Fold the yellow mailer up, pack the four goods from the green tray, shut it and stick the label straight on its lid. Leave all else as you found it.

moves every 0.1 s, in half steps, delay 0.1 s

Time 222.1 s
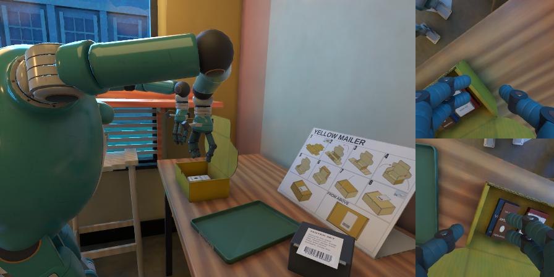C511 R489555454500600500434500575051t500465645i512533647m488533646e497477382 L466553518502600499532500595034t500526645i512475646m488475646e397488546

B490512490
hold
hold
hold
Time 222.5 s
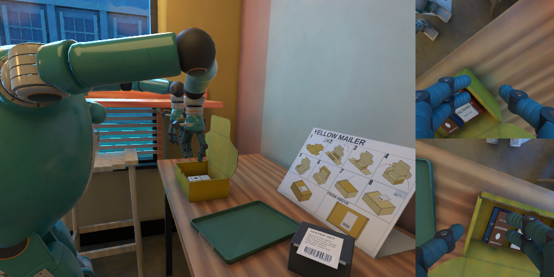C511 R484555453500600500436500577051t500465645i512533647m488533646e488477381 L463553517502600499534500594034t500526645i512475646m488475646e393488548

hold
hold
hold
hold
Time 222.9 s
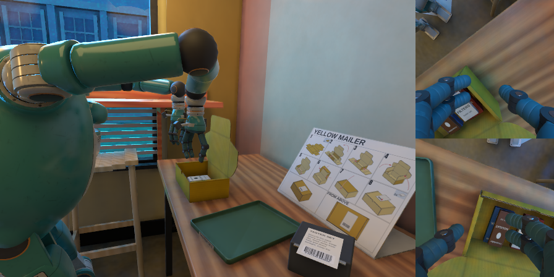C511 R484555453500600500436500577051t500465645i512533647m488533646e488477381 L463553517502600499534500594034t500526645i512475646m488475646e394488548

R518492495500484500500t500503500i500497500m500497500 L530484502500512500500t500497500i500503500m500502500
R537482491500470500500t500511500i500488500m500488500 L560466506500524500500t500495500i500504500m500504500
R545478487500464500500t500512500i500488500 L574458507500530500500i500504500
R545482489500464500500t500502500i500499500m500499500 L568464509498534498500t500499500i500499500m500500501
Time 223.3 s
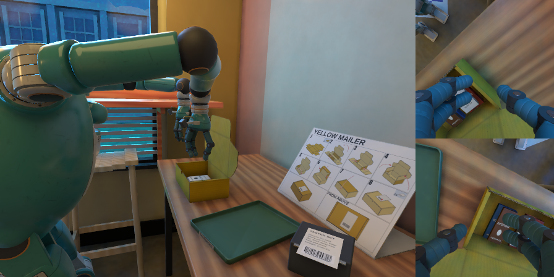C511 R489553452500600500426500567038t500472645i512527647m488527647e488477380 L471548518502600499545500589029t500523645i512478646m488477646e398487544

R545480489500462500500t500504499i500497499m500497499 L557468510498534494500t500495498i500504499m500503499
R543480491500462500500t500503500i500496500m500496500 L545474513501534492500t500499500i500501500m500502500
R541480491500464498500t500503500i500497500m500497500 L537478515501534492500t500496499i500503499m500503499
R539482491500464496500t500506499i500495499m500495499 L531482514499534490500t500491497i500506498m500507498
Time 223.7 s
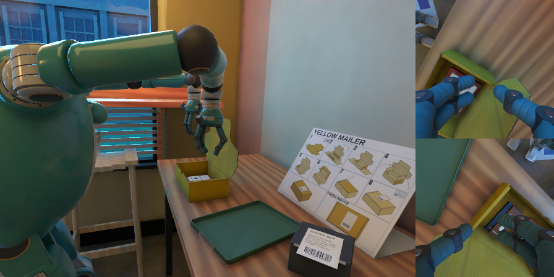C511 R499548449499600500410499544028t500477645i512522646m488522646e488477377 L483542521506600498566498575023t500520645i512480646m488479646e406485538

R538482495502464496500t500502500i500498500m500498500 L527484516499532488500t500502501i500500501m500500501
R536482497504464496500t500502500i500498500m500498500e498492494 L523486518499532490500
R534482497504464494500t500499501i500500501m500500501 L521486518499534490500t500506502
R532482496505464492500 L521486514497534488500
